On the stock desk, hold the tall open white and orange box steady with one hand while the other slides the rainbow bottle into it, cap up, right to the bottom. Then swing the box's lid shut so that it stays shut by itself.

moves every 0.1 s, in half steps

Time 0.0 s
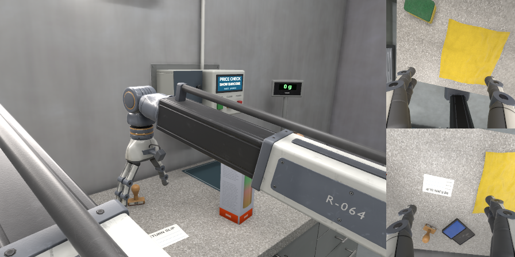C513 R464575406500600500435500424126t500425646i512574647m488574647e484519390 L409570341500600500565500576126t500575645i512426647m488426647e428513325

R502496498t500501500i500499500m500499500 L502498498t500499500i500501500m500501500
R508486503502502500500t500509500i500491500m500491500 L509496507502498498500t500495500i500505500m500505500
R521470507504506501500t500512500i500488500m500488500 L521496519505496491500i500505500m500505500
R541442516507512503500t500511500i500489500m500489500 L542496540508492483500t500497500i500501500m500501500
R560416526509516505500t500508499i500490499m500490499 L561496558510486474500t500492503i500506502m500506502
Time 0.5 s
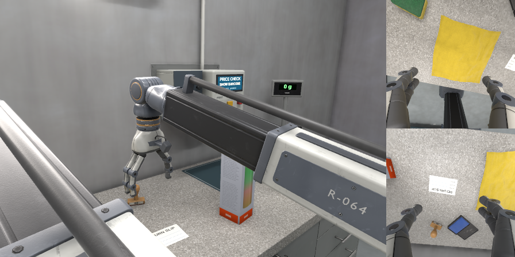C513 R470567408498600504431502428106t500438646i512561647m488561647e488514390 L414570347508600504561492579123t500570646i512430647m488430647e428513327

R576400534511522505500t500506500i500489500m500489500 L577496570514482468500t500499500i500501500m500501500
R584398535513524504500t500506500i500489500m500489500 L583500573515480464500t500494502i500506502m500506502
R588402536513526504500t500506500i500488500m500488500 L585504569516480459500t500488502i500510502m500510502
R592408537515528506500t500507500i500489500m500489500 L586506566514478456500t500502499i500498499m500498499
R598416538517530506500t500508500i500496500m500496500 L588508564514476454500t500499500i500501500m500501500
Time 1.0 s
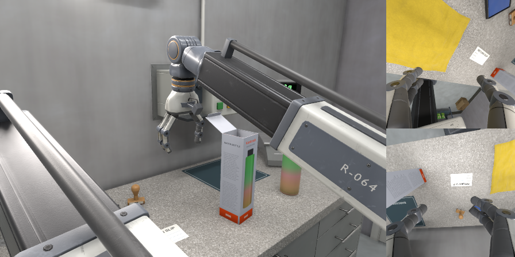C513 R492543418495599516416505446080t500447646i512544647m488544647e507495391 L436570366539590519538465586109t500563648i512437648m488437648e431518336

R604424538517532506500t500508500i500495500m500495500 L587510560511476452500t500509497i500494498m500494498
R611434541517534506500t500509500 L587512556511476452500t500505498
R615444542519536507500t500501500i500496500m500496500 L587512554509476450500
R619458544521536507500t500512499i500487499m500487499 L588512550507474451500
R622472545521538507500t500502500i500499500m500499500 L586512548505474449500
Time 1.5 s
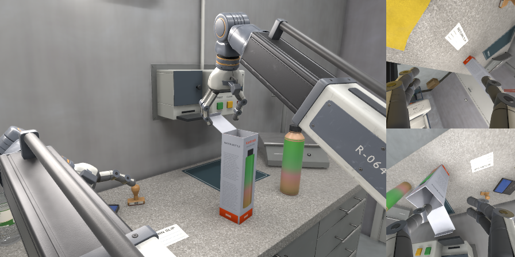C513 R521529430497594533403505474061t500458646i512536647m488536647e531484391 L459573381566565537500450587119t500569645i512433647m488433647e435533339

R624486549519538507500 L586510548503476449500
R622496551519538507500t500498500i500506500m500506500 L584510549503478449500
R621504553519536507500 L584508549501478449500
R619512556521536505500 L586508550501478449500
R618518560519534505500 L588506552499478450500
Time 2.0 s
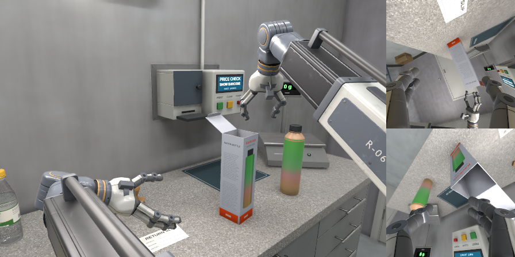C513 R552529444504587548400500508066t500458646i512541647m488541647e554488394 L481576394579531552461459583119t500569645i512433647m488433647e447552342

R616522562519534505500 L589506554497478450500
R614524564519532505500 L589504558495480450500
R611524567519532505500 L592502562495480450500
R607524570517530506500 L592498564495482450500
R603522572515530506500 L590496564495482454500
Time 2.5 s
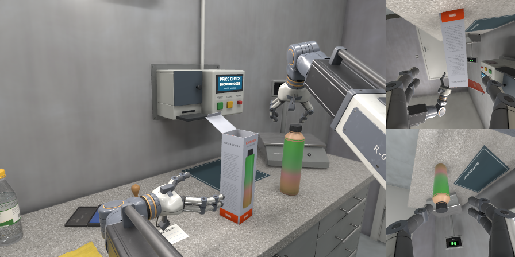C513 R581536462514580558406491534066t500458646i512541647m488541647e573497403 L504576411576499565435486575119t500569645i512433647m488433647e468569348

R586518563513524504500 L574494554497486462500
R561512544510516503500 L552496537496490474500
R534504523506510501500 L527496520498494484500
R515500508 L513496508
R504498501502502500500
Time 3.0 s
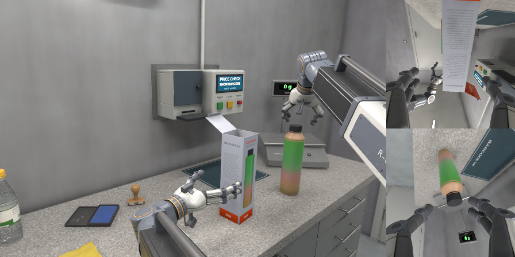C513 R593539471519577561411487544066t500458646i512541647m488541647e582501411 L514575419570488570429500571119t500569645i512433647m488433647e481576353

hold
L499496496500500500500
hold
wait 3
R499492494 L501494496
hold
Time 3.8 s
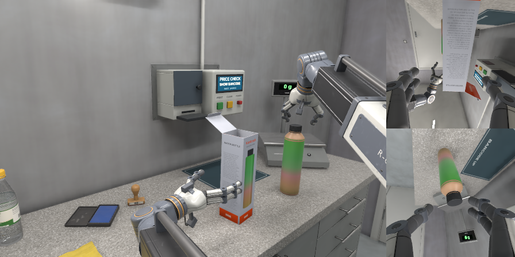C513 R592539471519577561411487544066t500458646i512541647m488541647e582501410 L514575418570488570429500571119t500569645i512433647m488433647e481575353

hold
hold
R501500504t500503500i500497500m500497500 L505494507t500495500i500502500m500502500
R501502510t500505500i500495500m500495500 L511492521t500494500i500504500m500504500
R505506521t500505500i500495500m500495500 L521488537
R508508529t500504500i500497500m500497500 L529486550t500497500i500504500m500504500
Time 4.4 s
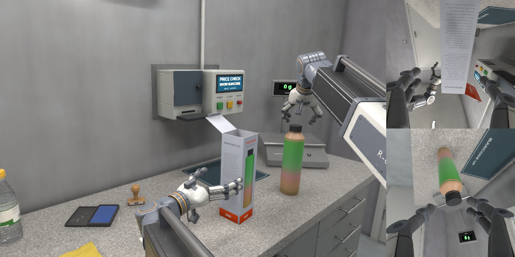C513 R593539473519577561411487544059t500462646i512537647m488537647e582502413 L517574423570488570429500571110t500564645i512436647m488436647e483574357

R509512533t500512498i500491499m500491499 L534486554i500504500m500504500
R507514531t500504500i500497500m500497500 L535488549t500498500
R506514525t500498500i500501500m500501500 L536488539t500498500i500503500m500503500
R505514521i500503501m500503501 L535488535t500499501
R507514517i500502500m500502500 L535490531t500489502i500509501m500509501
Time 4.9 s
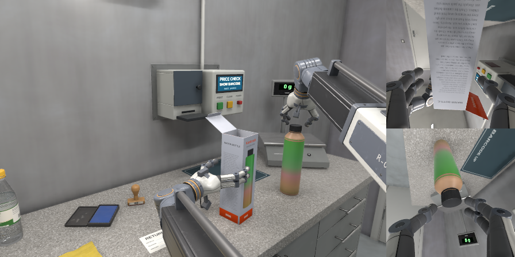C513 R595543481519577561411487544053t500465645i512535647m488535647e583505420 L526571435570488570429500571103t500561646i512441647m488441647e490573368

R504514514t500499500 L533492530t500498500i500502500m500502500
R503510508 L525492523502500500500t500490501i500508501m500508501
R501506504 L518494514t500505498i500496499m500496499
L509496505t500504499
R500498498 Li500495499m500495499
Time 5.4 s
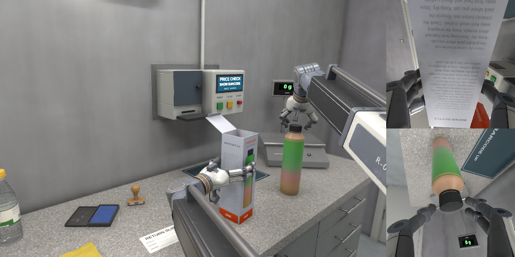C513 R595547484519577561411487544054t500464645i512535646m488535646e584508423 L531571441570488570429500571097t500557646i512444647m488444647e495572374

L500496498
hold
hold
R502498498t500508500i500492500m500492500 L500498498t500489500i500508500m500508500
Rt500512500i500488500m500488500 L498498498498500498500t500487500i500512500m500512500
Rt500512500i500488500m500488500 Li500512500m500512500
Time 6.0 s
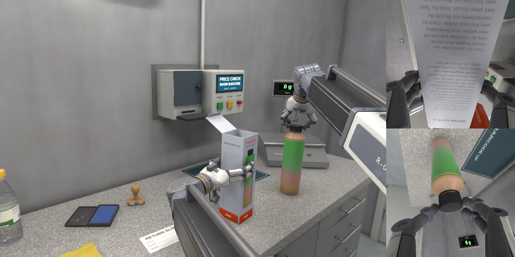C513 R596547485519577561411487544039t500471646i512528647m488527647e584508423 L531571441570488570429501571082t500549646i512450647m488450647e495572374

Rt500502500i500499500m500499500 L500498498i500511500m500511500
Rt500504499i500496499m500499500 Lt500507500i500500499m500500499
R499498496t500508497i500492497m500497498 Lt500503500i500501500m500501500
Rt500510497i500491498m500494498 Lt500496500i500503500m500503500
Rt500511497i500489497m500493498 Lt500487500i500512500m500512500
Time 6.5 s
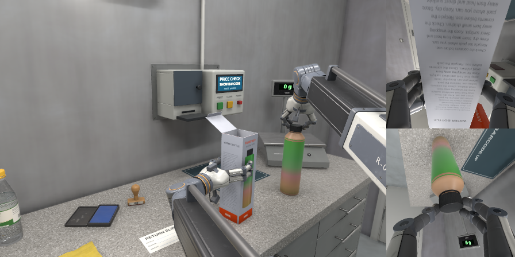C513 R596547484519577561411487544035t500474645i512528646m488524646e584508423 L531571441570488570429501571079t500551646i512454646m488454646e495572374

hold
R499494496t500513497i500486497m500493499 Lt500489499i500512499m500512499
R499484496t500510497i500488497m500496499 Lt500488499
R497468494502498500500 Li500510499m500510499
R495442491i500487497m500498500 Lt500488500
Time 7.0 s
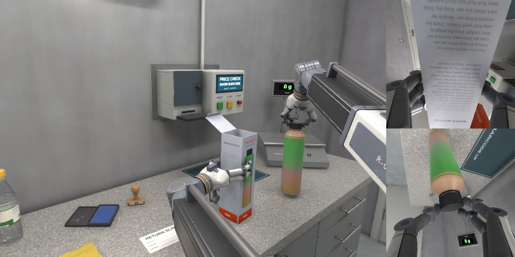C513 R595544484519576562411487543033t500475645i512529647m488521645e584506423 L531571441570488570429501571076t500550645i512457646m488457646e495572374

R492420487502498500500
R490406483502496500500t500511497i500485496m500498500
R485400480502496502500t500513496i500483495m500497499
R480398475502496502500t500514495i500482495m500496499
R473398469502496502500
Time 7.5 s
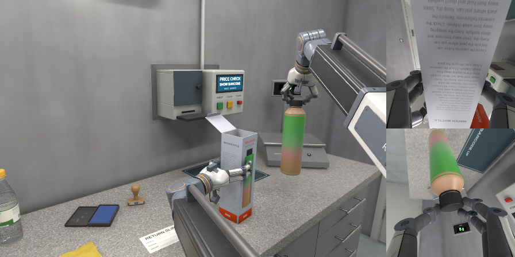C513 R591520480516575563410486540032t500475645i512529647m488520645e582488419 L531571441570488570429501571076t500550645i512457646m488457646e495572374

R468400462502496500500t500515495i500481495m500495499
R464402459502496500500
R461404455502496500500
R461404455500496502500
R461404455500496500500
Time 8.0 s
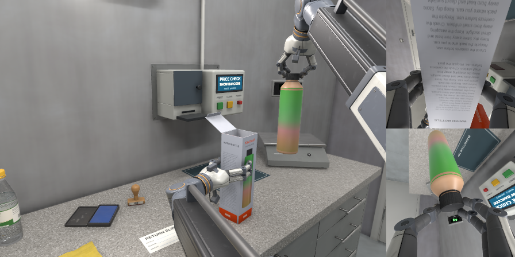C513 R582496470514575565408485537032t500476645i512529647m488520645e576468411 L531571441570488570429501571076t500550645i512457646m488457646e495572374

R461404455500496500500
R461406455500496500500
R457410456500494500500
R449424455
R441440456500496500500
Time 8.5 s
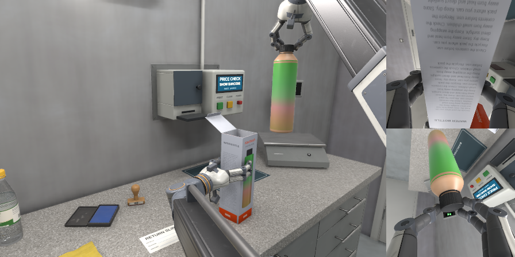C513 R570475459512575565407485533032t500476645i512529647m488520645e568448402 L531571441570488570429501571076t500550645i512457646m488457646e495572374

R436458461
R434474465
R435488467
R437494469
R437498471500498500500
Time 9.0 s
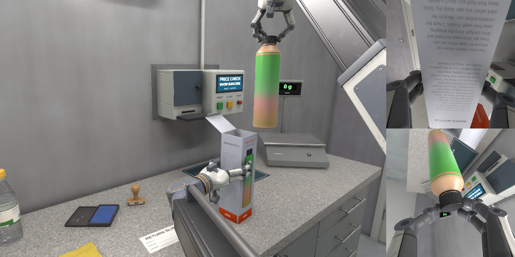C513 R554471451511575565407485533032t500476645i512529647m488520645e554444396 L531571441570488570429501571076t500550645i512457646m488457646e495572374

R437498471
R439500470i500480494
R439498472
R442498474
R450498477
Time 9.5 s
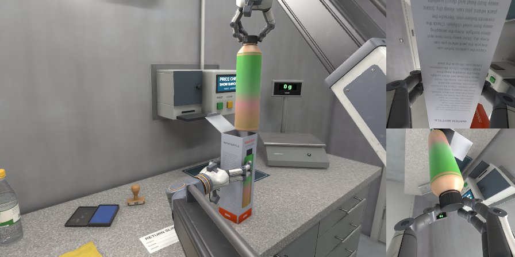C513 R538472445511575565406485532032t500476645i512529647m488520645e541444390 L531571441570488570429501571076t500550645i512457646m488457646e495572374

R465498481
R478498487
R491496491
R495496495
hold
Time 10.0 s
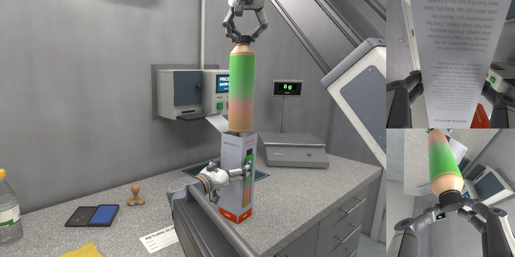C513 R534472443511575565406485532032t500476645i512529647m488520645e536444388 L531571441570488570429501571076t500550645i512457646m488457646e495572374

hold
hold
hold
hold
R501496496
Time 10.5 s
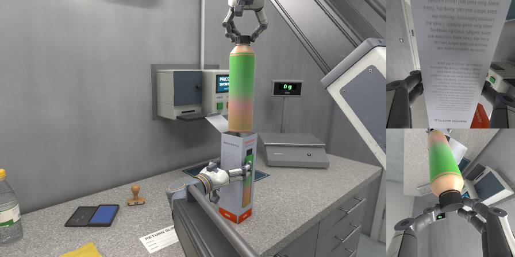C513 R534472443510575565406485532032t500476645i512529647m488520645e536444388 L531571441570488570429501571076t500550645i512457646m488457646e495572374

R503496495
hold
Rt500514496m500496500
hold
hold
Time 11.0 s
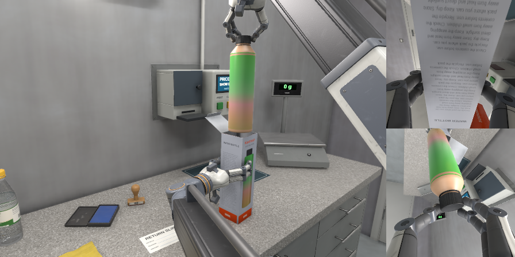C513 R534472443510575565406485532032t500475645i512529647m488520646e536444388 L531571441570488570429501571076t500550645i512457646m488457646e495572374

hold
hold
R500498502
R501498508
R501498510
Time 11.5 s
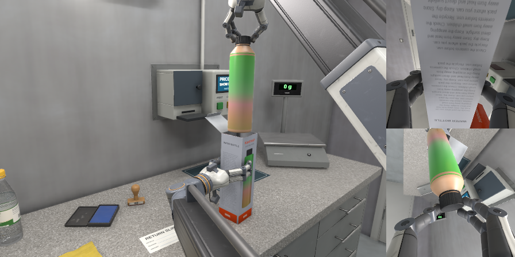C513 R534472445510575565406485532032t500475645i512529647m488520646e536445389 L531571441570488570429501571076t500550645i512457646m488457646e495572374

R503498506
R503498506
R501498506
R501498506
R501498504
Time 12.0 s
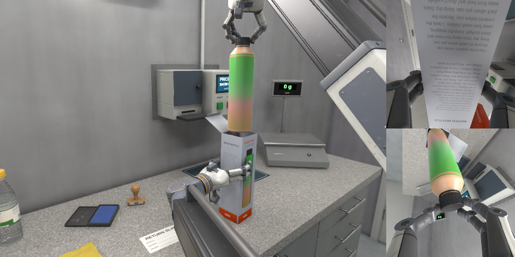C513 R534473447510575565406485532032t500475645i512529647m488520646e537445392 L531571441570488570429501571076t500550645i512457646m488457646e495572374

R502496502
hold
Ri500479493m500497499
R499496496
hold
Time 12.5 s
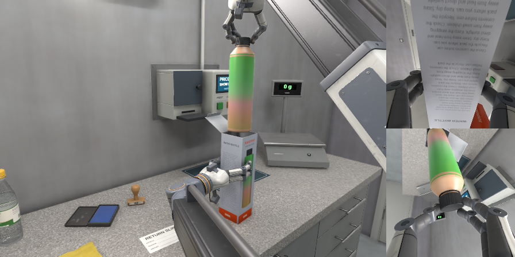C513 R535473448510575565406485532032t500475645i512528647m488520646e537445392 L531571441570488570429501571076t500550645i512457646m488457646e495572374

hold
R502500500
R502504502
R502506502
R502508498
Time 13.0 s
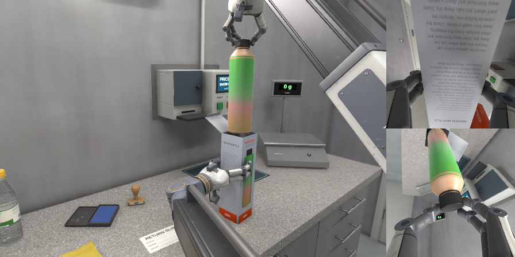C513 R535474449510575565406485532032t500475645i512528647m488520646e537446393 L531571441570488570429501571076t500550645i512457646m488457646e495572374

R501514496
R499518494
R499512494
hold
hold
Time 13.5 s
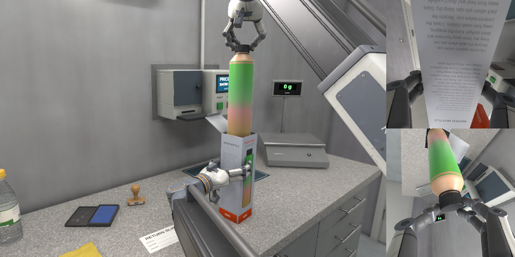C513 R535478449510575565406485532032t500475645i512528647m488520646e537449393 L531571441570488570429501571076t500550645i512457646m488457646e495572374

hold
R503516490504498501500
R501540480508498501500
R502564471510500501500
R500578470512500500500
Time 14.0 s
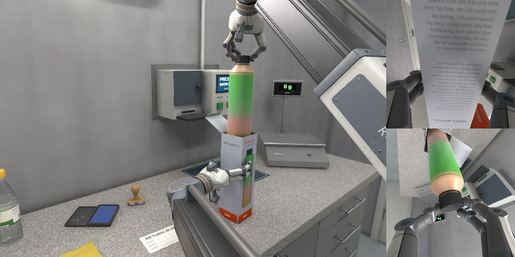C513 R535488445510571569406483531032t500475645i512528647m488520646e538458388 L531571441570488570429501571076t500550645i512457646m488457646e495572374

R501592478
R500600488
R501604496
R500606498
R500606498
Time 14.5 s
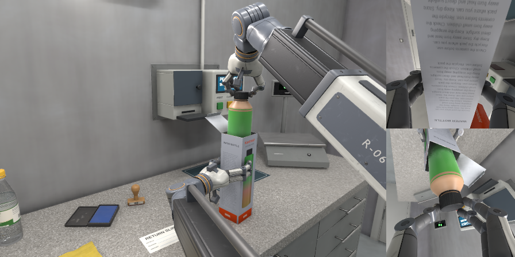C513 R535512444510570571406482530032t500475645i512528647m488520646e539484382 L531571441570488570429501571076t500550645i512457646m488457646e495572374

R501602496
R501594496
R501582496
R500566498
R499552496
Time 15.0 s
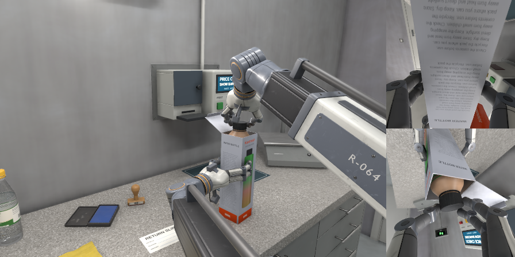C513 R535536444510570571406482530032t500475645i512528647m488519646e540504381 L531571441570488570429501571076t500550645i512457646m488457646e495572374

R499538496500500500500
R501526496
R502516498
R502508498
R499502496
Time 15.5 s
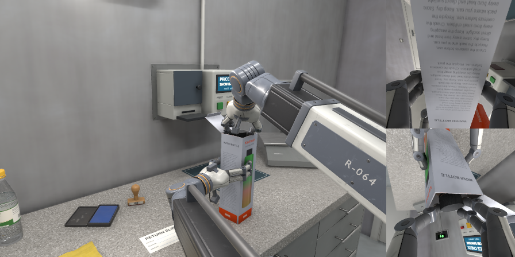C513 R535543444510570571406482530032t500475645i512528647m488520646e540510380 L531571441570488570429501571076t500550645i512457646m488457646e495572374

R499498496
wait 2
R500500498t500507498i500489497m500499500
R498502498t500499500i500499500m500499500
R498500498t500498500i500501500m500502500
R498496498t500497500i500502500m500503500
R500490498t500497500i500503500m500505500
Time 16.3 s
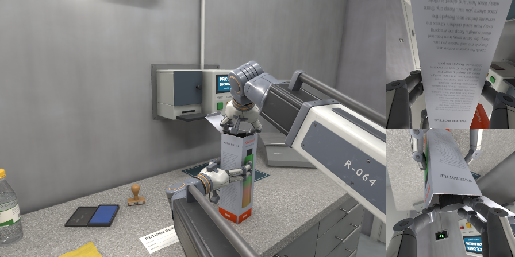C513 R534543444510570571406483530036t500473645i512530647m488521646e540510381 L531571441570488570429501571076t500550645i512457646m488457646e495572374

R500484498t500494500i500505500m500510500
R502484498i500503499
Ri500500499m500507500
Ri500498500
hold
R499496496t500495500i500504500m500506500
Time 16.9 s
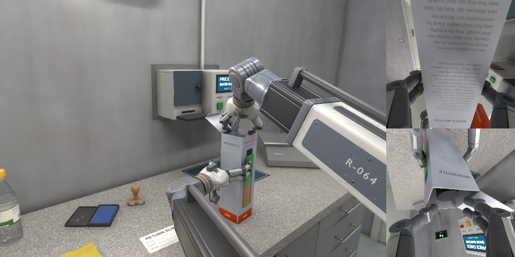C513 R534541444510570571406482530047t500467645i512532647m488531646e540508381 L531571441570488570429501571076t500550645i512457646m488457646e495572374

R497486496t500487500i500513500m500514500
R493474497502502500500t500479500i500521500m500521500
R471462496504504499500t500476500i500524500m500524500
R445458496504506499500m500518500
R417466496506506499500
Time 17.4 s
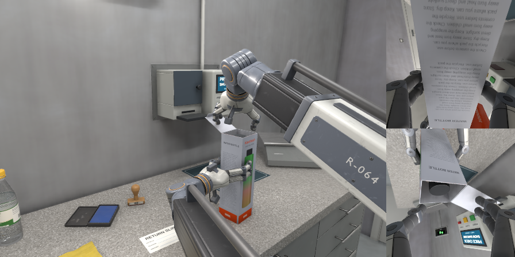C513 R529535444511568572407482532098t500442645i512557647m488557647e534504381 L531571441570488570429501571076t500550645i512457646m488457646e495572374

R401480498508508499500
R395494501508508499500
R396504507508508499500
R406516520506506499500
R414526533506506499500
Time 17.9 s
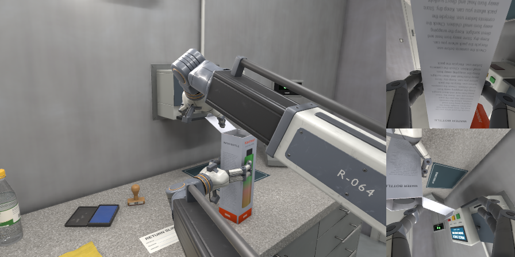C513 R503534446517564575409481537104t500439645i512560647m488560647e509504383 L531571441570488570429501571076t500550645i512457646m488457646e495572374

R425536543504506501500
R436542548504504501500
R465536553
R494524555502500500500
R523502549
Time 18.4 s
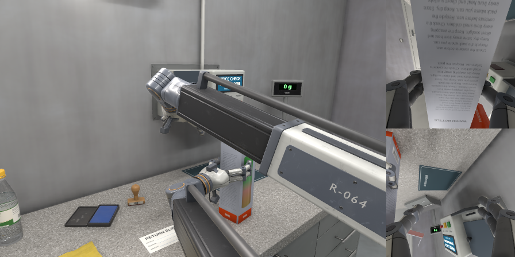C513 R490544460520562576410480540104t500439645i512560647m488560647e495512396 L531571441570488570429501571076t500550645i512457646m488457646e495572374

R537484535502500500500
R534458513
R525438492
R523430477
R530438469
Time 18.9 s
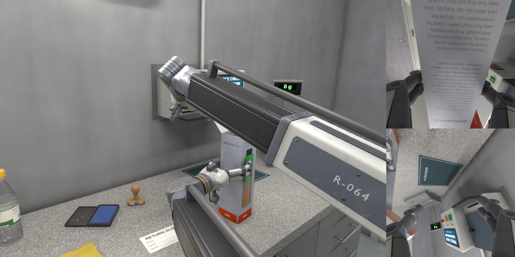C513 R498534463520561576410480540104t500439645i512560647m488560647e501504398 L531571441570488570429501571076t500550645i512457646m488457646e495572374

R539448460
R544458455
R550474451
R551490448
R553506450
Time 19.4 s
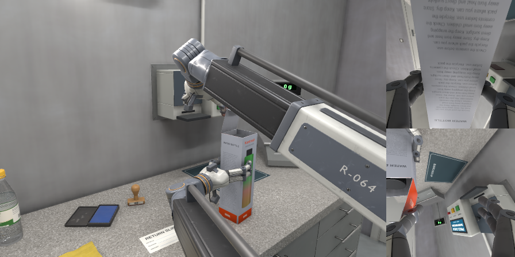C513 R509526452520561577410480540104t500439645i512560647m488560647e512498388 L531571441570488570429501571076t500550645i512457646m488457646e495572374

R552518454
R549532465
R545540473
R536542485
R527536492
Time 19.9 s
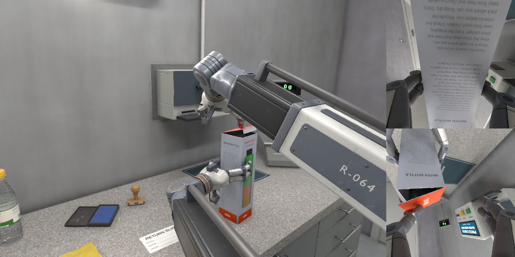C513 R521534444520561577410480539104t500439645i512560647m488560647e523507379 L531571441570488570429501571076t500550645i512457646m488457646e495572374

R516524496
R508514497
R504504497
R502500498
R499490492
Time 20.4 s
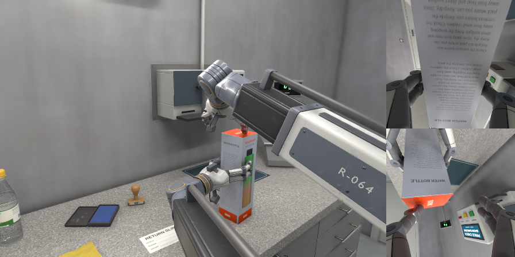C513 R523538444521561577410480540104t500440645i512560647m488560647e525510379 L531571441570488570429501571076t500550645i512457646m488457646e495572374

R497478480t500498500
R493460469500500502500
R490450461
R491452465
R494464473t500501500
